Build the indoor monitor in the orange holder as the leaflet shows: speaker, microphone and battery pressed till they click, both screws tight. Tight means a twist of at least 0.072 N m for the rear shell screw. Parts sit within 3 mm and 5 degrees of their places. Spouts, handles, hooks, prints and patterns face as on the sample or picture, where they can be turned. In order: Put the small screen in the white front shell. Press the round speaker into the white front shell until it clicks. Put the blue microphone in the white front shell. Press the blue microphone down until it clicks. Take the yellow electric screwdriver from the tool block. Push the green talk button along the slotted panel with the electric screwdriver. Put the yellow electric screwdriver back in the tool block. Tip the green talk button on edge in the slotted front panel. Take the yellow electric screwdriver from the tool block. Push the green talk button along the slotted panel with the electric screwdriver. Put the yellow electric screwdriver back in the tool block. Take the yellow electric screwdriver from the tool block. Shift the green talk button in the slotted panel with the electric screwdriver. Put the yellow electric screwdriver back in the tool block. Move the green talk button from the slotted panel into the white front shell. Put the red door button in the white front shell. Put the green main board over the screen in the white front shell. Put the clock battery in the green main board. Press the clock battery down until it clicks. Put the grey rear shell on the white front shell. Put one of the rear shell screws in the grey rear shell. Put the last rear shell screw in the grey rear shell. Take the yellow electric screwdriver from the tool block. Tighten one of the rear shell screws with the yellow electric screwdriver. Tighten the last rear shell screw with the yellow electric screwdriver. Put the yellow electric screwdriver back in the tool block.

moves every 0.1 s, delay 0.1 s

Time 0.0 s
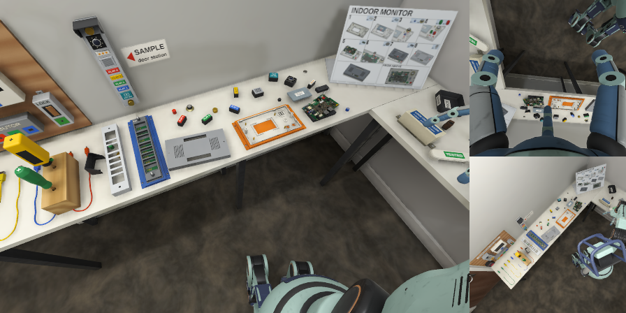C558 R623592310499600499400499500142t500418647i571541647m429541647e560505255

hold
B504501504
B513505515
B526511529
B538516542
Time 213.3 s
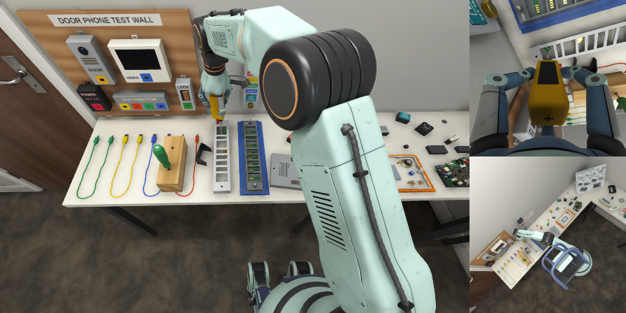C558 R486630378500600503432502427041t500471645i526515645m477513645e522540302

Rt501529485
R501499500t501529485
Rt501529485i467470473
Rt501529485
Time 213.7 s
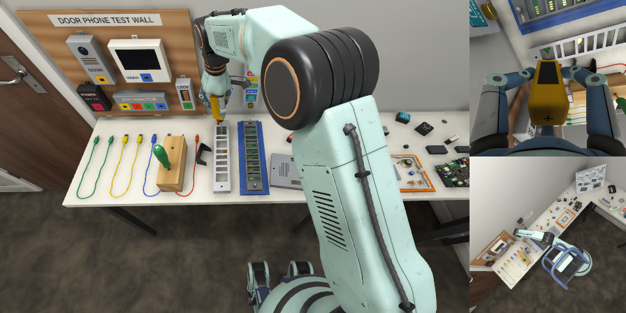C558 R486629378500600503432502427041t500471645i526515645m477513645e523540302

Rt501529485
Rt501529485
Rt501529485
Rt501529485
Rt501529485
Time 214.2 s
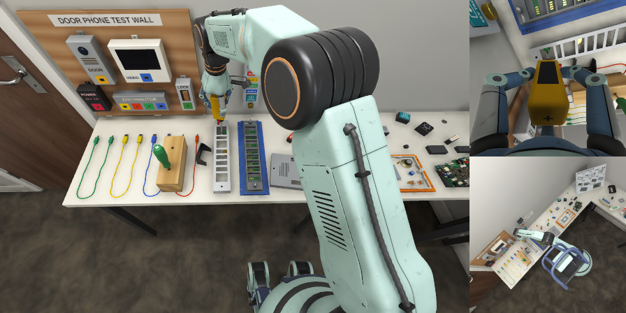C558 R486629378500600503432502427041t500471645i526515645m477513645e523540302

Rt501529485
Rt501529485
Rt501529485
Rt501529485
R500499500t501529485
Rt501529485m519488490
R501499501t501529485
R501499502t501529485
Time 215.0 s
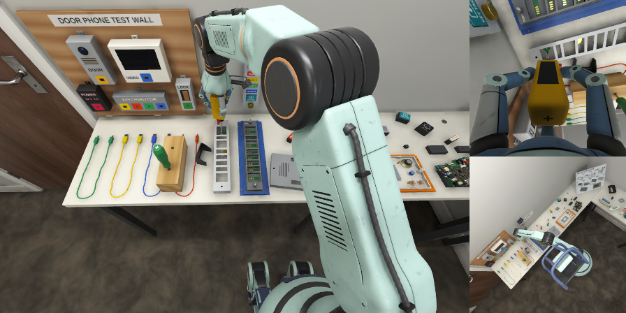C558 R486629378500600503432502427041t500471645i526515645m477513645e523540302

R500499502t501529485
R500499502t501529485
R501499502t501529485i467470473
R501500502t501529485
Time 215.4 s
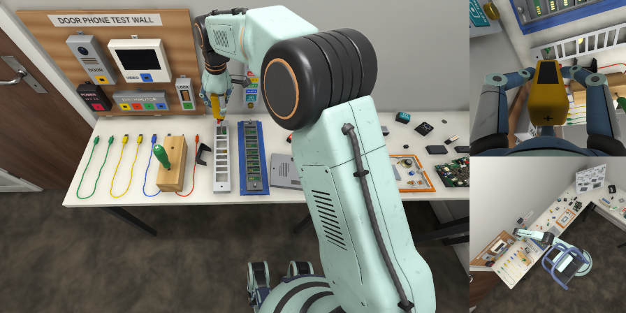C558 R487629379500600503432502427041t500471645i526515645m477513645e523541302

R501500502t501529485
Rt501529485
R501499501t501529485
R501499501t501529486
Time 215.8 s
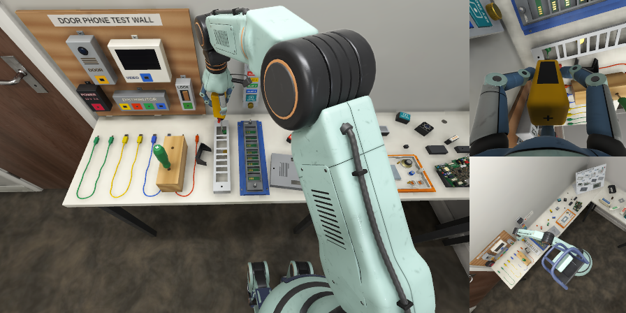C558 R487629380500600503432502427041t500471645i526514645m477513645e523541303

R501500501t501529485
R501500500t501529485
R502499500t501529485
Rt501529485
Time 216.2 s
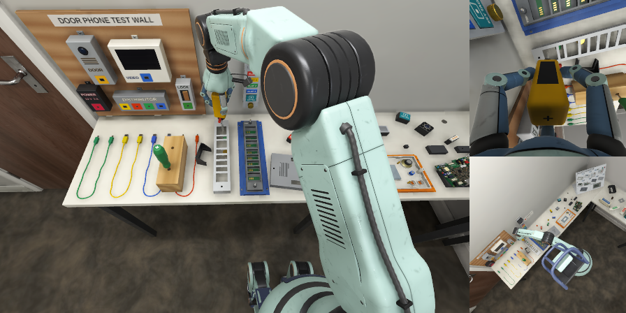C559 R487629380500600503432502427041t500471645i526514645m477513645e523542303

Rt501529485
R500500500t501529485
Rt501529485
Rt501529485
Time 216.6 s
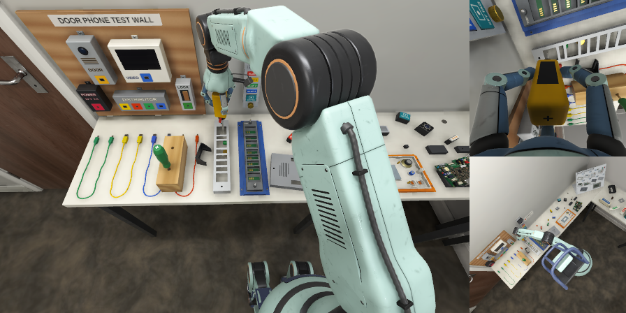C558 R488629380500600503432502427041t500471645i526514645m477513645e523542303

Rt501529485
Rt501529485
Rt501529485m518488491
Rt501529485
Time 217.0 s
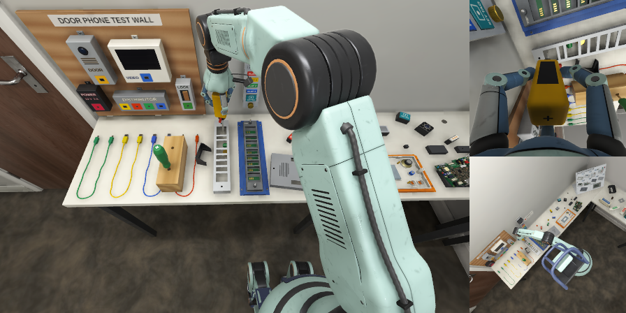C558 R488629381500600503432502427041t500471645i526514645m477513645e523542303

Rt501529485
Rt501529485
R500498500t501529485
R500494499500501500500t501529485
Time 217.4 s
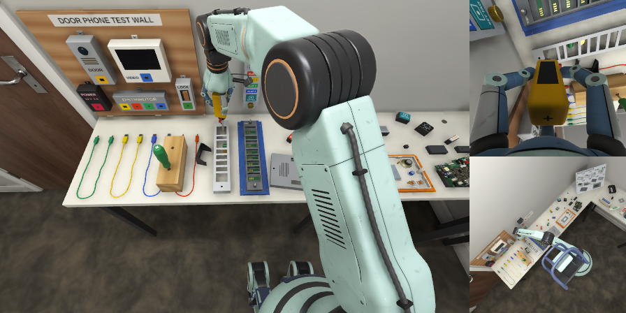C558 R488629381500600503432502427041t500471645i526514645m477513645e523542303

R500489499t501529485
R500485498500501500500t501529485
R501484496t501529485
R502487489t501529485
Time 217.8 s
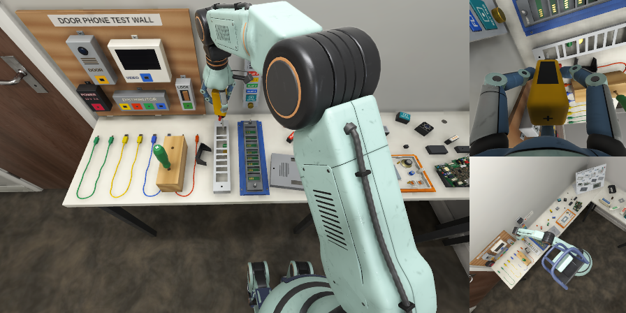C559 R488624380500600503431502428041t500471645i526514645m477513645e523539301

R503491480t501529485
R503494472t501529485
R504497466t501529485
R504499465t501529485
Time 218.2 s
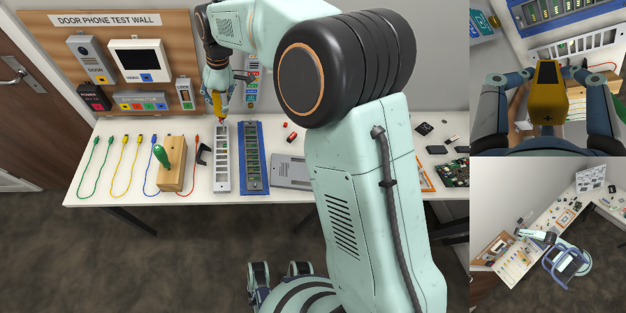C558 R489621370500600503431502428041t500471645i526514645m477513645e526529293

R503500470t501529485
R502502480t501529485
R501505490t501529485
R500509497t501529485
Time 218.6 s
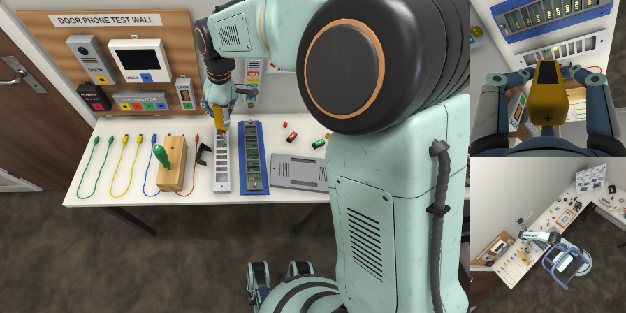C558 R490622359500600503430502428041t500471645i526514645m477513645e528524287

R499512499t501529485
R500512500t501529485
R500511500t501529485
R500507501t501529485
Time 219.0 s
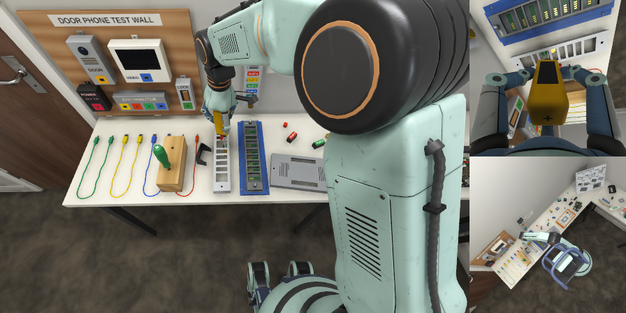C558 R490626359500600503431502428041t500471645i526514645m477513645e528525288

R500503502t501529485
R500501499503500500500t501529485
R500501495506500500500t501529485
R500500490510500500500t501529485i467470472
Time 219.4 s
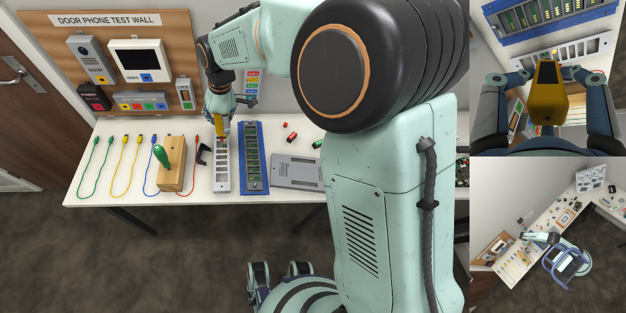C559 R490629359500600506431504428041t500471645i526514645m477513645e528524287

R499501487513500499500t501529485
R499503486515500499500t501529486i467470473
R499504486515500499500t501529486
R499505486515500499500t501529486
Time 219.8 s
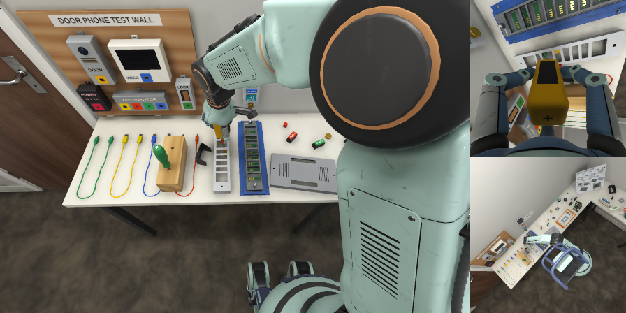C558 R490630354501597525431519430041t500470645i526514645m477513645e529518279

R499507486515500499500t501529486
R499508487514500500500t501529486
R499508489513500500500t501529485
R500508490513500500500t501529485
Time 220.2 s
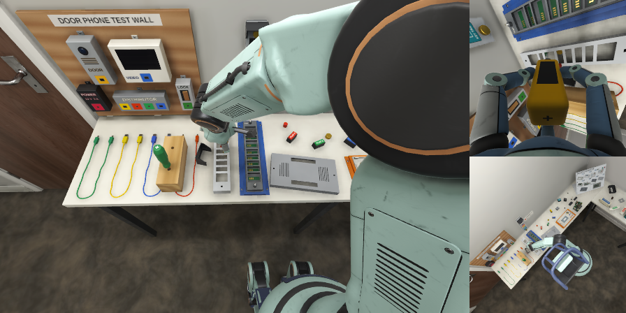C558 R489633349502589546431534436041t500470645i526514645m477513645e528515274

R500509491512500501500t501529485
R499505495507500501500t501529485m517487491
Rt501529485i468470473
Rt501529485
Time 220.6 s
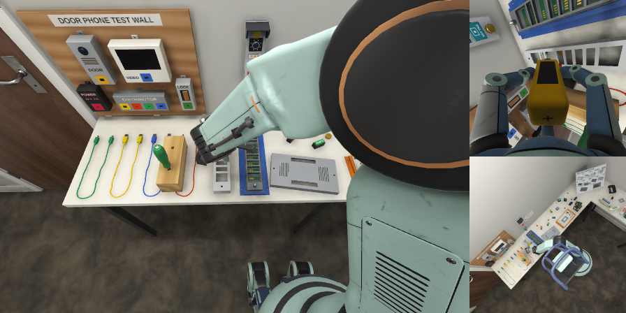C558 R489636346501582557431542441041t500470645i526514645m477513645e527515274

Rt501529485
Rt501529485
Rt501529485
Rt501529485
Rt501529485
Rt501530485i467470473
Rt501530485
Rt501529485
